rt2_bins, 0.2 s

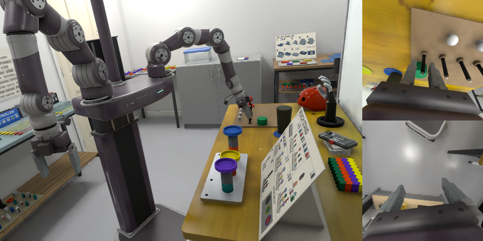R 174 -443 982, 0 -1 -100, 78 62 0, 94. L 344 573 803, 37 13 -92, -34 94 0, 32. Base. Camera 917 -703 1364, -61 70 -37, 78 61 -13

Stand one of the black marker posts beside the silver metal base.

0 128 128 128 128 128 128 0 128 128 128 129 130 128 255 128 128 128
